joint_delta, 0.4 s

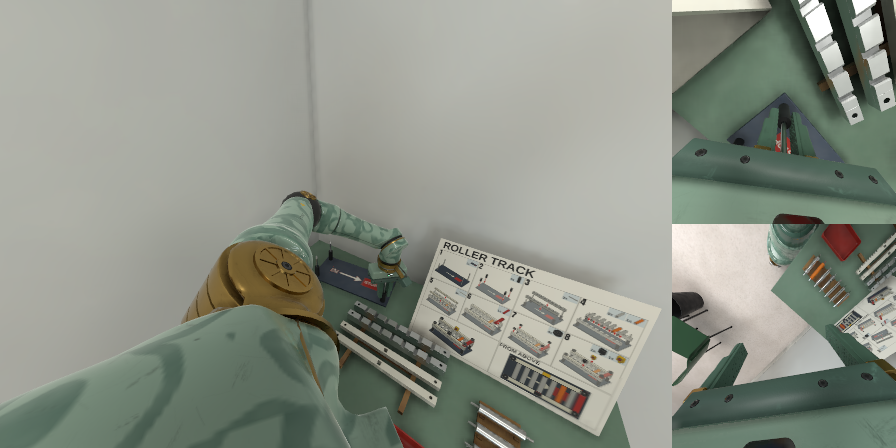R joints 144 34 -99 94 -97 133 -167, 379 -161 1356, 0 0 -100, 0 100 0, 110. L joints 58 74 -82 81 -116 72 -111, 394 529 849, 0 0 -100, -99 16 0, 17. Torso joints 384. Base. Head 72 32. Camera 79 86 1443, 27 81 -53, 95 -31 0

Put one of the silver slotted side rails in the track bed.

L503498499500496507500515 B500500500 E500500
